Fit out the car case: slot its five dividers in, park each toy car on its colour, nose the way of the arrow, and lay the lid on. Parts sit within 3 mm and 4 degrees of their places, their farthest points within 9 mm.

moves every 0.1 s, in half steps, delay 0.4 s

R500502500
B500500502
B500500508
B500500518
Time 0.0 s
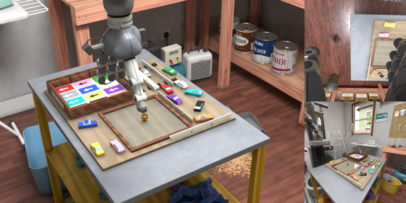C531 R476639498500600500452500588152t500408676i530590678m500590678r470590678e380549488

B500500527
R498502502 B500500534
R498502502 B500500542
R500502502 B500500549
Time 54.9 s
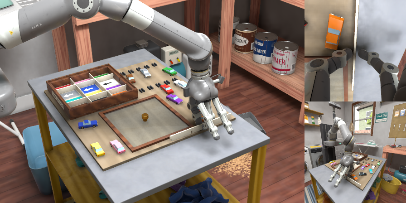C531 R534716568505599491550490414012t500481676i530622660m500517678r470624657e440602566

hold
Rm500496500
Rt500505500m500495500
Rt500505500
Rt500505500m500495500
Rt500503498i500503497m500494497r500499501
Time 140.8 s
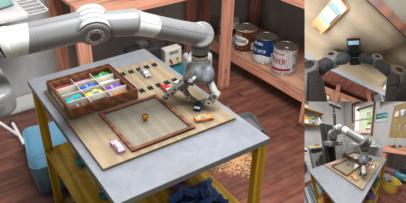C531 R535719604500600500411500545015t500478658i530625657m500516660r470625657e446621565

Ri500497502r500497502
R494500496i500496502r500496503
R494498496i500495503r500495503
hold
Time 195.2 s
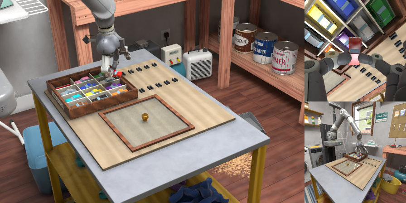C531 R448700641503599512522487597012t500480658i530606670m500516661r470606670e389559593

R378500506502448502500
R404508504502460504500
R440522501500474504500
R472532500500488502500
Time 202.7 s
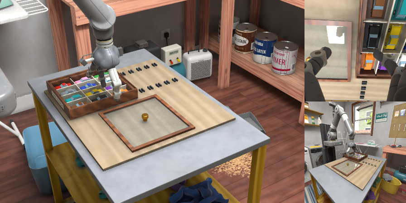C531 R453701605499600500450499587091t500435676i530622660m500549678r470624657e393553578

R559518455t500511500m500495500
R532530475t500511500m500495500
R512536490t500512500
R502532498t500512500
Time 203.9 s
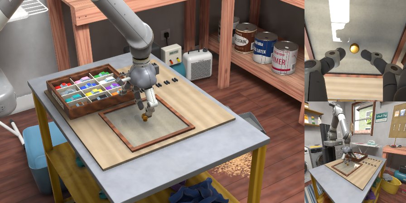C531 R483709583500600500450500586027t500468675i530619662m500518675r470623659e415566570

R500526498r500505496
R498514498r500505496
Rr500503497
Rr500503497
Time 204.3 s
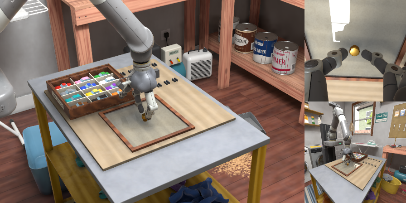C531 R484713583500600500450500586032t500471675i530624657m500526677r470621660e417568571

hold
hold
hold
Rt500504500m500496500
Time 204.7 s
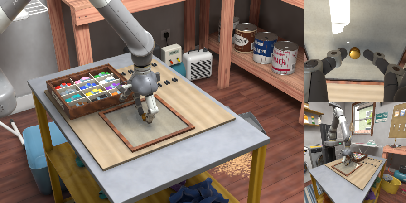C531 R484716583500600499450500586035t500470676i530624657m500528678r470623659e419570572

hold
Rt500504500m500495500
Rt500504500m500496500
Rt500504500m500496500
Rt500504500m500496500
Rt500501500m500496500
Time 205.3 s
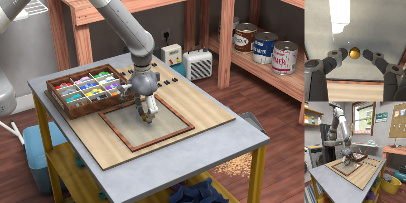C531 R484716583500600499450500586031t500472676i530624657m500526678r470624657e419570572

Rt500499500m500495500
Rt500504499i500499501m500494498r500499501
Rt500511496i500496504m500484493r500494505
Rt500519493i500493506m500475488r500493506
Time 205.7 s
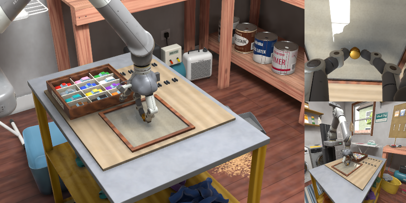C531 R484716583500600499450500586023t500476676i530624657m500521678r470624657e419570572

Rt500519493i500492507m500474488r500492506
Rt500519493i500490507m500474488r500492506
Ri500493505r500492506
Ri500494504r500492505
Ri500492505r500492505
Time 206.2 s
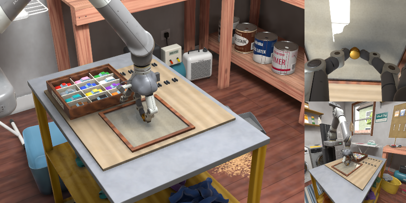C531 R484716583500600499450500586018t500477675i530619662m500519677r470619662e419570572

Rr500492505
Ri500494504r500492505
Ri500495503r500492505
R498498500
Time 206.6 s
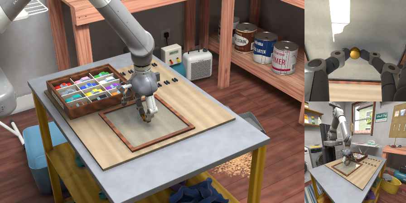C531 R484716583500600500450500586018t500478675i530610669m500519677r470609669e419570572

Ri500499500r500496502
Ri500499500
hold
Ri500497501r500498500
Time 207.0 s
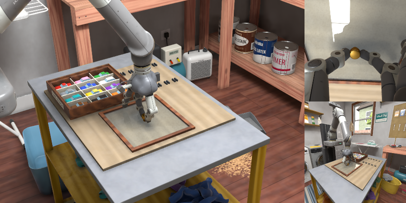C531 R484716583500600500450500586018t500478675i530602674m500519677r470599675e419570572

R498494498i500496502
R498480498
R496460500500502500500i500496502m500473488r500499500
R492440506500506500500
R482426514500512500500e466474513
R459434533500530500500e453472529
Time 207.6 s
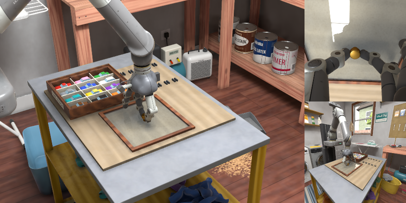C531 R484715583500600500450500586018t500478675i530599675m500519677r470595676e419570571

R435452557500550500500e447476543
R417476577500566500500e447486557
R407492586500576500500
R400500590500580500500
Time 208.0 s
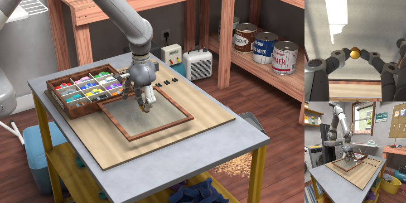C531 R482704585500600500454500589018t500478675i530595676m500519678r470594676e411563571

R398500590500580502500
R398500590500580502500
R400500590500580502500
R405500586500576502500e439512561
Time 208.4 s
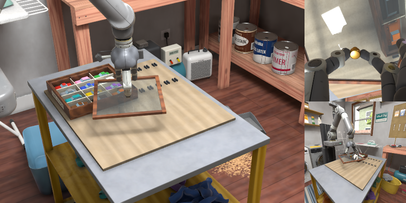C531 R466697600500600500499500600018t500478675i530595676m500519678r470594676e397557581

R413498579500570500500
R433502561500552500500
R457506537500532500500
R480512516502516500500
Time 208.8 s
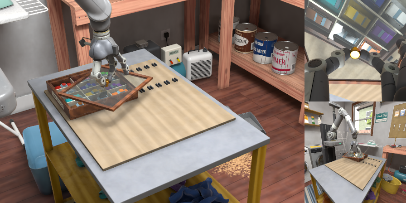C531 R444697620500600500557501582018t500478675i530595676m500519678r470594676e381555591

R492514504
R496510498
R498504498
R498500498500500500500
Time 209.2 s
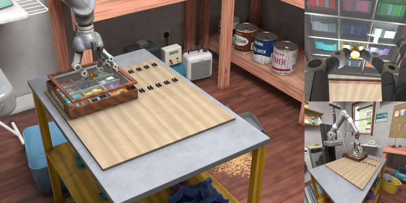C531 R430698634500600499585501553018t500478675i530595676m500519678r470594676e369556599

hold
hold
R498502498
R498508498
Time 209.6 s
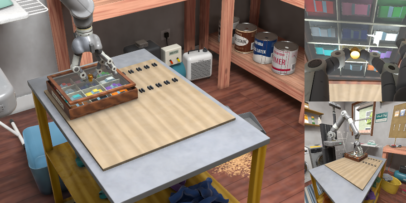C531 R429701635500600500586500551018t500478675i530595676m500519678r470594676e370557600

R496512496502502498500
R496512496
R496510496
R498510498
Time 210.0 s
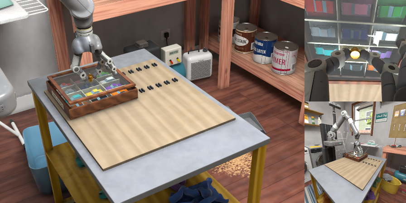C531 R429701635500600500586500551018t500478675i530595676m500519678r470594676e370557601

R498508498500500498500
R496506498
R496502498
hold
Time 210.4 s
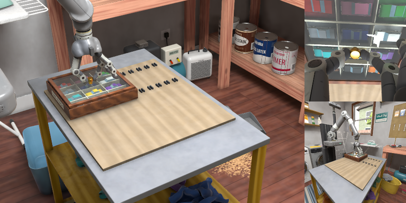C531 R429704634500600501587499550018t500478675i530595676m500519678r470594676e371558602

hold
R498498498
hold
hold
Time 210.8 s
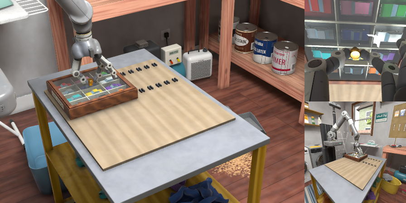C531 R429705634501600501587499550018t500478675i530595676m500519678r470594676e371558602

hold
R498502500t500513495m500479491
Rt500505499m500493498
Rt500499500m500501500
Rt500498500m500502500
Rt500497500m500503500
Rt500496500m500504500
Rt500493500i500514492m500507500r500514493
R498500498i500520488r500520489
Rt500496500i500521487
Ri500516489r500517488
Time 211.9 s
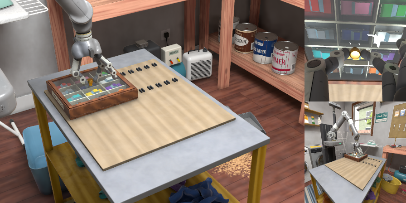C531 R429705634501600501587499550023t500476676i530595676m500522678r470594676e371558602

Ri500511491
Ri500507494r500509493
Rr500505496
Ri500503498
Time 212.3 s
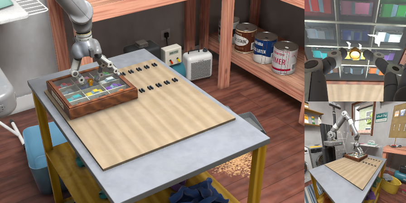C531 R429705634501600501587499550035t500470676i530612667m500528678r470611667e371558602

hold
R498496498t500496500m500505500r500501499
R498464498t500487500m500513500
R498430498t500484500m500516500
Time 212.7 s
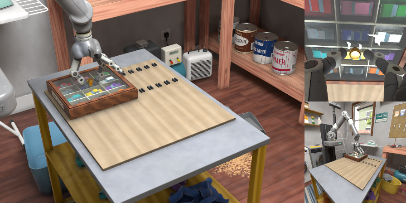C531 R429705634501600501587499550036t500469676i530623658m500529678r470623658e371558602

R498410498
R498406500t500492500
R498412500
R498422498
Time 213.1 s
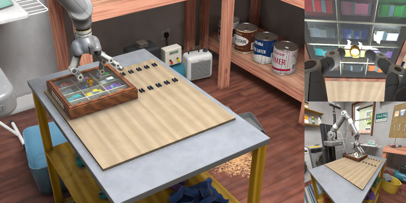C531 R429700634501600501587499550050t500463676i530625657m500536678r470624657e370557600

R498442498
R498462500
R498482500
hold
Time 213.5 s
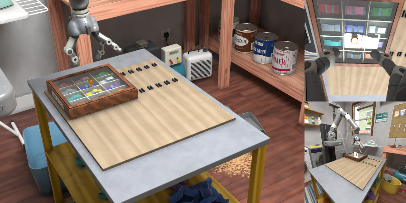C531 R429680634501600501587498550068t500453676i530625657m500545678r470625657e364549588

hold
hold
hold
hold
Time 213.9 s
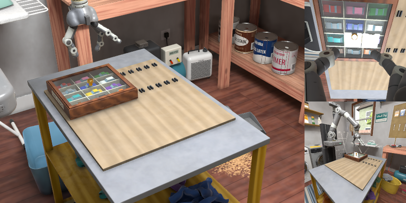C531 R429673634501600501587499550069t500453676i530625657m500545678r470625657e362546582

hold
hold
hold
hold
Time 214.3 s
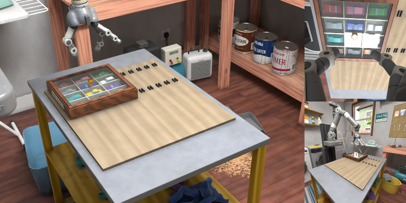C531 R429673634501600501587499550069t500453676i530625657m500545678r470625657e362546582

hold
hold
hold
hold
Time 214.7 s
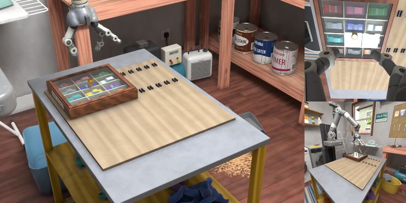C531 R429673634501600501587499550069t500453676i530625657m500545678r470625657e362546582

done
